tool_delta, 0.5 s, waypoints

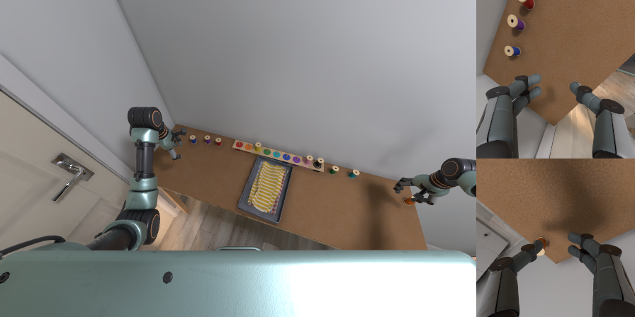R 711 638 245, 18 98 7, -58 5 81, 38, tips 0 -28 146, 12 27 147, -12 27 146. L -265 559 420, 6 97 22, 25 20 -95, 44, tips 0 31 146, 12 -30 146, -12 -30 147. Base. Head 0 56. Camera 732, 0 83 56, 100 0 0

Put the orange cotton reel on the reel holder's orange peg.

R448453539498492519501t500500500i500500500m500501500 L500500500t500501500i500500500m500500500 B500500500
